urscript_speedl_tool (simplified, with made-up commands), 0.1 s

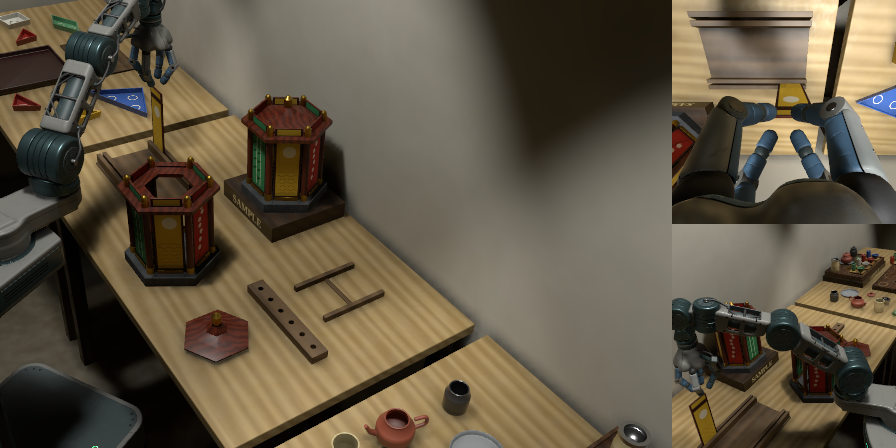R -433 995 1952, 0 100 0, 16 0 99, 32, tips 0 -26 158, 25 0 158, 0 25 158, -25 0 158. Base. Camera 1269, 5 60 80, 100 -8 0

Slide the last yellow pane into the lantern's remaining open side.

speedl(in_tool([0.009, 0.037, 0.068, 0.02, 0.03, 0.01]), a=5)
rq_move(205)
set_thumb([0.000, 0.000, 0.000])
set_index([0.000, 0.000, 0.000])
set_middle([0.000, 0.000, 0.000])
set_ring([0.000, 0.000, 0.000])
set_base([0.000, 0.000, 0.00])
